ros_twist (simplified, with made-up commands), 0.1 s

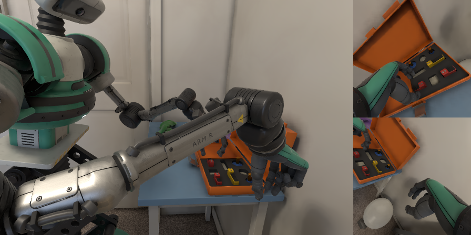R 564 -272 911, 0 0 -100, 90 44 0, 24, tips 15 27 124, 24 66 125, 7 66 125, -10 41 66, -22 39 60. L 534 35 834, -1 -1 -100, -100 -4 1, 46, tips 15 -17 125, 24 -77 126, 7 -77 126, -10 -40 66, -22 -40 59. Base. Camera 347 -593 1175, 8 95 -31, 100 -8 3

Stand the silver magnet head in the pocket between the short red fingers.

right_twist: {linear: {x: 0.000, y: 0.000, z: 0.000}, angular: {x: 0.00, y: 0.00, z: 0.00}}
right_gripper: {position: 0.024}
right_thumb: {thumb_x: 0.000, thumb_y: 0.000, thumb_z: 0.000}
right_index: {index_x: 0.000, index_y: 0.000, index_z: 0.000}
right_middle: {middle_x: 0.000, middle_y: 0.000, middle_z: 0.000}
right_ring: {ring_x: 0.000, ring_y: 0.000, ring_z: 0.000}
right_little: {little_x: 0.000, little_y: 0.000, little_z: 0.000}
left_twist: {linear: {x: 0.025, y: 0.123, z: 0.059}, angular: {x: 0.00, y: 0.00, z: 0.00}}
left_gripper: {position: 0.046}
left_thumb: {thumb_x: 0.000, thumb_y: 0.000, thumb_z: 0.000}
left_index: {index_x: 0.000, index_y: 0.000, index_z: 0.000}
left_middle: {middle_x: 0.000, middle_y: 0.000, middle_z: 0.000}
left_ring: {ring_x: 0.000, ring_y: 0.000, ring_z: 0.000}
left_little: {little_x: 0.000, little_y: 0.000, little_z: 0.000}
cmd_vel: {linear: {x: 0.000, y: 0.000}, angular: {z: 0.00}}
